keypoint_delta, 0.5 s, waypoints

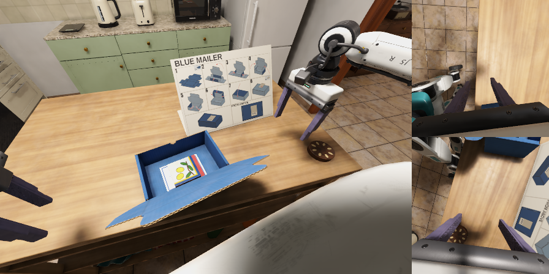R 287 382 392, -1 100 0, -43 0 90, 110. L -336 352 93, 0 100 1, -43 -1 90, 60. Base. Head -26 49. Camera 1363, 0 75 66, 100 0 0

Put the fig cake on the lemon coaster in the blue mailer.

R653563474501500500501500500 L500500500500500500500500500 B500500500
